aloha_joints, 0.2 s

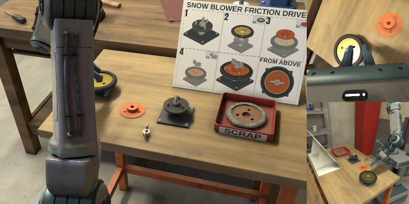R joints -22 27 30 107 -65 55 -39, 524 290 112, 58 -23 -78, -68 -67 -30, 22. Torso joints 458. Camera -225 -336 718, 69 39 -60, 48 -88 -2
[-0.381, 0.469, 0.521, 1.870, -1.140, 0.962, -0.679, 0.20, 0.458]

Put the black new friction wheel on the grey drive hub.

[-0.384, 0.496, 0.501, 1.885, -1.182, 0.930, -0.645, 0.20, 0.458]
